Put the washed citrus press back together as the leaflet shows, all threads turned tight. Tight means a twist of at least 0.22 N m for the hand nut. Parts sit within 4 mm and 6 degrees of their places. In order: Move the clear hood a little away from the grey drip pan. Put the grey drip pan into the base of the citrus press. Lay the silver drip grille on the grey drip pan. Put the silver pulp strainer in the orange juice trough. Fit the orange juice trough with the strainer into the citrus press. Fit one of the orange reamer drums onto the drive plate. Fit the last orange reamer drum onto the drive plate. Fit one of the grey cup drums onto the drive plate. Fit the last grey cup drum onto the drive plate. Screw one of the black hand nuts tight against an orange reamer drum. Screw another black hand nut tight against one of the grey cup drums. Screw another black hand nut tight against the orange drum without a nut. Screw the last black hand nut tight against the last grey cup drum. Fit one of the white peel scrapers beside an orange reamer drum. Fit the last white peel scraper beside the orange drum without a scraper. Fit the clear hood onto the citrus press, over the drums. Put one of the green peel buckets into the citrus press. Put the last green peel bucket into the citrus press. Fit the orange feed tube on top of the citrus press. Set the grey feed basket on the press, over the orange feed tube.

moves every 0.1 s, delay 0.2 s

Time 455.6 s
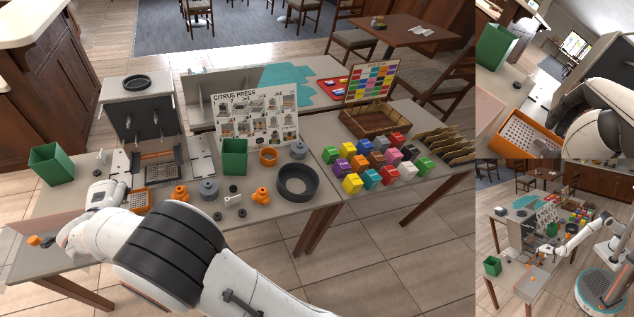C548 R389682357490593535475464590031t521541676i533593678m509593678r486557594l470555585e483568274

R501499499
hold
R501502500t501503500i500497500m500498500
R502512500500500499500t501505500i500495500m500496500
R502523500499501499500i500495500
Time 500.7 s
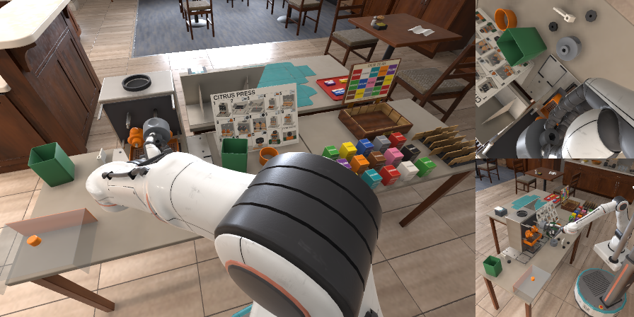C548 R435628383474500596525597507019t521547677i534589678m508586677r485561579l469559572e513542269

R494500514
R496499513500500501500
R498498513
R497498514
R495499521
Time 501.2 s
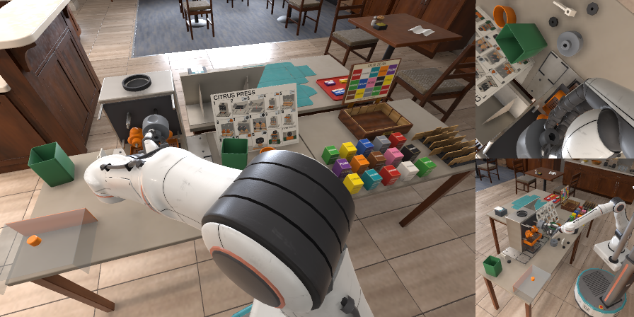C548 R432628390476501597524597505019t521547677i534589678m508586677r485561579l469559572e509545273

R493498529
R492499532
R492499531
R494498522
R497498514
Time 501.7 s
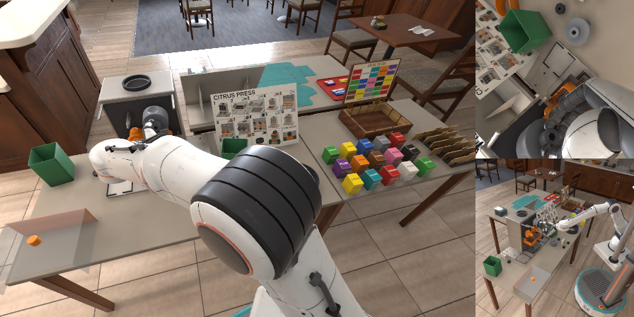C548 R429628403476501597524597505019t521547677i534589678m508586677r485561579l469559572e504552281

R499498505
hold
hold
R500499500
Rt502523492i498486495m500491496
